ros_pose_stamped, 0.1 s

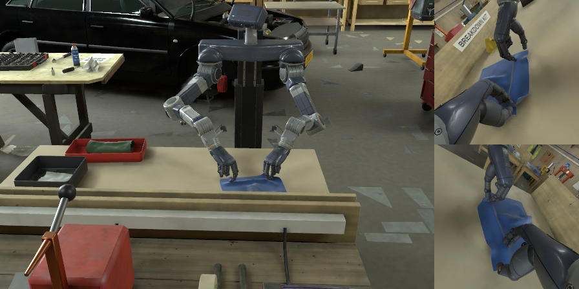R 635 -103 847, 0 0 -100, 59 81 0, 42, tips 15 18 124, 24 75 126, 6 75 126, -10 40 66, -21 39 60. L 616 86 842, 1 -1 -100, -67 74 -2, 0, tips 17 -43 122, 23 -57 125, 7 -55 124, -10 -43 56, -22 -42 51. Base. Camera 2220 -55 1744, -90 -5 -43, -5 100 -1
right_pose: {position: {x: 0.6348, y: -0.1033, z: 0.8468}, orientation: {x: 0.311, y: 0.950, z: 0.000, w: 0.002}}
right_gripper: {position: 0.0422}
right_thumb: {thumb_x: 0.0150, thumb_y: 0.0180, thumb_z: 0.1243}
right_index: {index_x: 0.0237, index_y: 0.0753, index_z: 0.1257}
right_middle: {middle_x: 0.0060, middle_y: 0.0752, middle_z: 0.1256}
right_ring: {ring_x: -0.0103, ring_y: 0.0405, ring_z: 0.0658}
right_little: {little_x: -0.0212, little_y: 0.0392, little_z: 0.0595}
left_pose: {position: {x: 0.6157, y: 0.0855, z: 0.8415}, orientation: {x: -0.360, y: 0.933, z: -0.008, w: 0.002}}
left_gripper: {position: 0.0000}
left_thumb: {thumb_x: 0.0173, thumb_y: -0.0434, thumb_z: 0.1218}
left_index: {index_x: 0.0234, index_y: -0.0569, index_z: 0.1254}
left_middle: {middle_x: 0.0066, middle_y: -0.0549, middle_z: 0.1243}
left_ring: {ring_x: -0.0105, ring_y: -0.0432, ring_z: 0.0560}
left_little: {little_x: -0.0217, little_y: -0.0418, little_z: 0.0509}
base: {forward: 0.0000, left: 0.0000, turn_left: 0.000}

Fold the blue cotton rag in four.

right_pose: {position: {x: 0.6349, y: -0.1026, z: 0.8404}, orientation: {x: 0.323, y: 0.946, z: 0.000, w: 0.001}}
right_gripper: {position: 0.0425}
right_thumb: {thumb_x: 0.0151, thumb_y: 0.0181, thumb_z: 0.1243}
right_index: {index_x: 0.0237, index_y: 0.0751, index_z: 0.1256}
right_ring: {ring_x: -0.0103, ring_y: 0.0405, ring_z: 0.0651}
right_little: {little_x: -0.0217, little_y: 0.0393, little_z: 0.0590}
left_thumb: {thumb_x: 0.0180, thumb_y: -0.0604, thumb_z: 0.1138}
left_index: {index_x: 0.0210, index_y: -0.0439, index_z: 0.1202}
left_middle: {middle_x: 0.0059, middle_y: -0.0455, middle_z: 0.1190}
left_ring: {ring_x: -0.0107, ring_y: -0.0434, ring_z: 0.0558}
left_little: {little_x: -0.0212, little_y: -0.0418, little_z: 0.0508}
base: {forward: 0.0000, left: 0.0001, turn_left: 0.000}
